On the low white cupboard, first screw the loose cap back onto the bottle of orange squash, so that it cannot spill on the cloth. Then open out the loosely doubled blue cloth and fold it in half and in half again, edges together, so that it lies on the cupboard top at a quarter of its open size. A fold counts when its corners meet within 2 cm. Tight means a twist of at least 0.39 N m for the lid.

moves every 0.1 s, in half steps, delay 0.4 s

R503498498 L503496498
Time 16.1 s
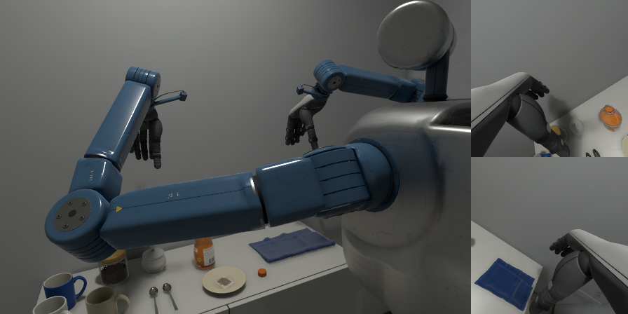C512 R563550539500600501459499591136t521485675i530648677m506649678r482650673l460647646e682510548 L430552500500600499541499409136t521516675i530351677m506351678r482350673l460353646e429559386

hold
Li501500500m501500500r500515502l500503502
Li503500500m502500500r500559491l502532509
Li503500500m503500500r502583458l508576494
Lr504567425l510584453
Li501500500r503528437l506547435
Ll501510454
Ll500499481
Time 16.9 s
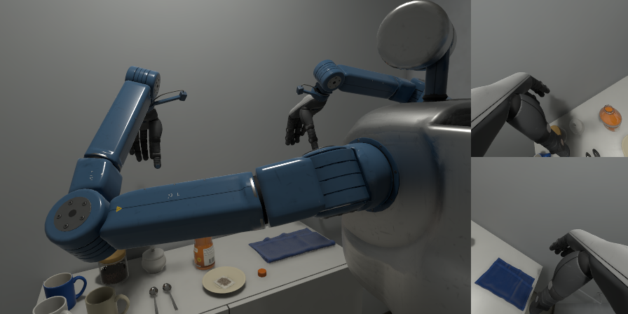C512 R563550539500600501459500591136t521485675i530648677m506649678r482650673l460647646e682510548 L430552500501600499541499409136t521516675i533352677m508351678r483415658l463396654e429559386

Li500502501r500500497l501500494
R498504501499500503500t500503501i500497501m500496500r500496500l500497501 L517502497500496500500t500496501i500507501m500504500l501500496
R491514501495498508500t500507501i500493501m500493500r500493500l500495503 L539506495500490500500t500493502i500510501m500507500r500500499
R482526504492496514500t500510501i500490501m500490500r500491500l500493504 L570512492501482502500t500491501i500510500m500510500
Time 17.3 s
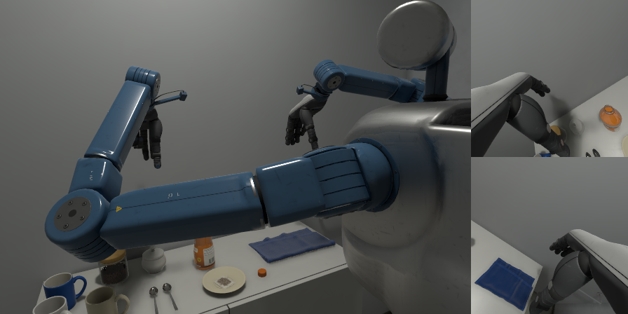C512 R563550539500600501459500591136t521485675i530648677m506649678r482650673l460647646e682510548 L430552500501600499541499409136t521516675i533352677m509351678r486443595l469445587e429559386

R472536508491496520500t500506500i500490500m500490500r500490500 L598518492501474502500t500490500i500509499m500510500e501506521
R461550510487496524500t500505500i500496500m500495500r500495500l500498501 L620524490500470500500t500490500i500509500m500510500e498482520
R452560510485494530500t500502500i500501500m500499500r500497500l500497501 L629526489499466498500t500490500i500510500m500510500e498468534
R452556510485494530500t500509501i500498500m500498500 L617522487499470498500t500490500i500510500m500511500
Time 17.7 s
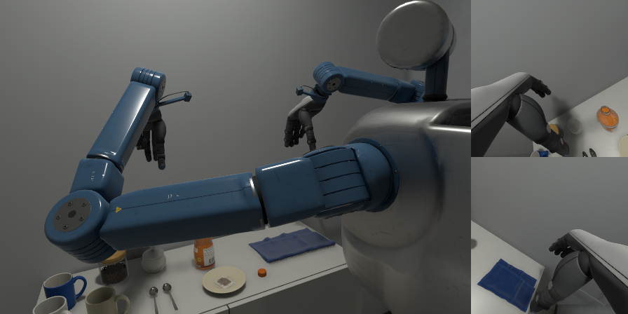C512 R560553539496600498458500591127t521492677i530640678m506642678r482642673l460642649e683514549 L437554499500600500547499412127t522509677i533363678m509358678r486443594l470444585e429560386

R463546509488496526500t500502500i500499500l500502499 L594518489499476498500t500489500i500510500m500511500
R469536507489498521500t500503500m500499500r500499500l500501500 L575516492497482499500t500490500i500510500m500511500e506502564
R470534504491498520500t500497500i500500499l501498501 L569514493497482499500t500490500i500511500m500510500e502474550
R472534503493496519500t500498500i500499500l501497501 L569512493497482499500t500490500i500511500m500510500e498450539
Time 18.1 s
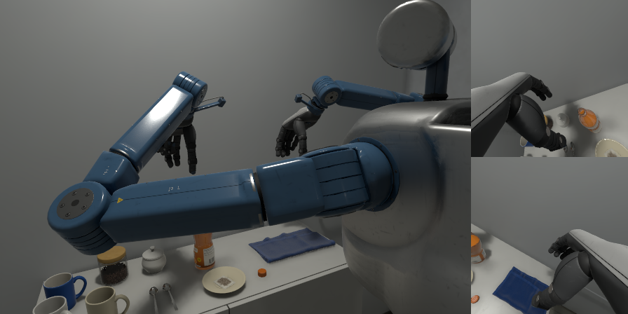C512 R549565541477596486453502588114t521500677i530635678m506636678r482636673l460637651e685527551 L463560497500600501567501426096t522493677i533378678m509374678r486443594l470444585e429556392

R475534506493496519500e509548499 L569510493499482498500t500490500i500510500m500510500e500432531
R476532507493498519500 L569512493499484498500t500490500i500505500m500511500
R474530507491498520500e503526498 L569512493499484498500t500491500i500504500m500505500e505420532
R468544505489498521500e503562498 L575532492499480498500t500497500m500505500e512414542
